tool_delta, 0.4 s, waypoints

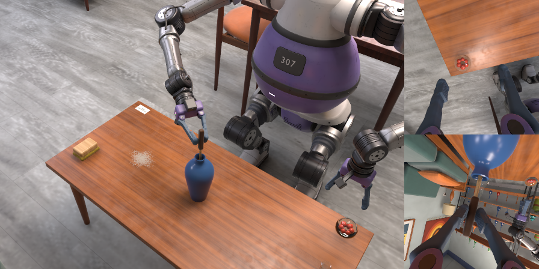R 17 806 836, 35 35 -87, 93 0 37, 15. L 464 901 702, 0 100 0, -79 0 62, 100. Camera 1080, 2 69 73, 100 -3 0

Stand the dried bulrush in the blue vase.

R502500501500500500498 L489463563500500500500
